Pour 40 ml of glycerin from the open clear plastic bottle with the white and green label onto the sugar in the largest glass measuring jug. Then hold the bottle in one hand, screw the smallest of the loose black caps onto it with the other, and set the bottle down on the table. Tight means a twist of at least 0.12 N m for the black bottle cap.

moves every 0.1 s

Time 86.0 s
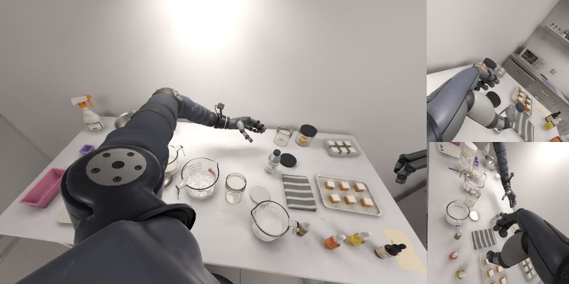C545 R605579299494600501431495572043t515518625i524576625m506576625r490540566l478539560e617540206 L547632394567526431427506431078t515500625i521407626m504407626r487406622l472406607e464571362

hold
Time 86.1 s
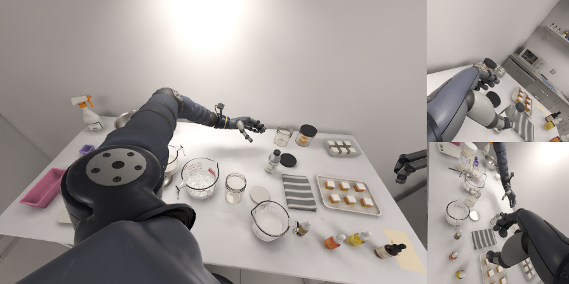C545 R605579299494600501431495572043t515518625i524576625m506576625r490540566l478539560e617540206 L547632394567526431427506431078t515500625i521407626m504407626r487406622l472406607e464571362

done
